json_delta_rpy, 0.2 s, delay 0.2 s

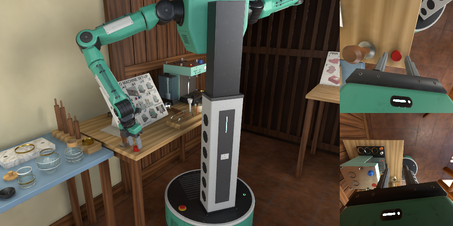R 455 -357 507, 0 0 -100, -70 -71 0, 40. L -153 468 35, 15 -21 -97, -82 -57 0, 48. Base. Camera -1308 604 628, 90 -25 -35, -27 -96 -2

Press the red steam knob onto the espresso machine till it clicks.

{"left": {"position": {"x": 0.5, "y": -0.4, "z": -4.9}}}
